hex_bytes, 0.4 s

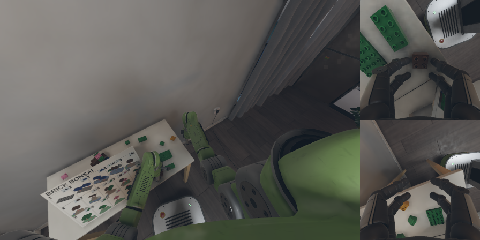R 56 841 439, -1 100 -1, 19 -1 -98, 44, tips 18 -30 147, 18 30 146, -18 30 147, -18 -30 147. L -145 889 220, 0 100 0, -12 0 -99, 41, tips 18 29 146, 18 -28 147, -18 -28 147, -18 28 147. Base. Camera 911, 0 81 59, 100 0 0

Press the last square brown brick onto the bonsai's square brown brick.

800800800800800800A78800800800800800800800800800800800800800803815800800800E6D8007318048008CD7FE8008C97FE8007337FD800800800
